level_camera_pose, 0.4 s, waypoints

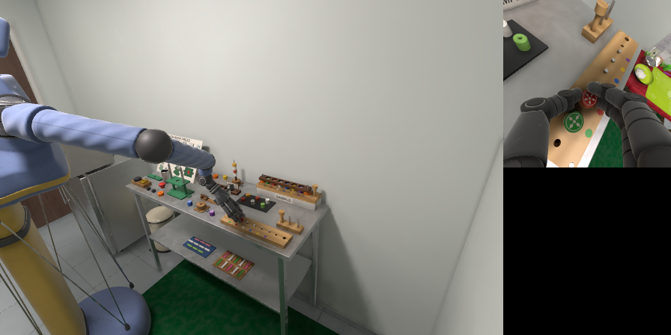R -117 798 1106, 63 74 -24, -8 -25 -97, 14, tips 0 -19 175, 15 9 174, -15 24 179. Base. Camera 1702, -3 43 90, 100 8 0
R471700526563574476492475403014t500500500i500500500m500500500 B500500500

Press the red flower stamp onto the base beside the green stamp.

R471698526563574476492475403004t500505499i500506502m500492498
